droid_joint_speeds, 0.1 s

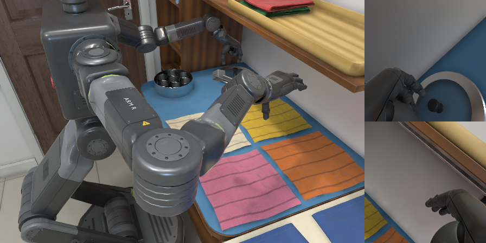R joints 90 85 -95 128 -144 29 -124, 479 -280 1022, 47 17 -86, 81 29 50, 96, tips 15 -12 123, 21 106 124, 4 106 125, -13 107 122, -28 104 102. L joints 52 29 -30 64 41 -65 3, 652 301 849, -1 -1 -100, -99 14 1, 38, tips 15 -10 124, 15 -83 125, 6 -43 74, -10 -40 66, -21 -39 59. Torso joints 292. Base. Camera 6 -822 1470, 26 75 -61, 94 -35 -3

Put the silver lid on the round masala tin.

[0.00, 0.00, 0.00, 0.00, 0.00, 0.00, 0.00, 0.00, 0.000, 0.000, 0.000, 0.000, 0.000, 0.000, 0.000, 0.000, 0.000, 0.000, 0.000, 0.000, 0.000, 0.000, 0.000, 0.19, -0.16, -0.05, -0.38, -0.14, 0.12, 0.01, 0.61, 0.000, 0.000, 0.000, 0.000, 0.000, 0.000, 0.000, 0.000, 0.000, 0.000, 0.000, 0.000, 0.000, 0.000, 0.000, 0.000, 0.000, 0.000, 0.00]
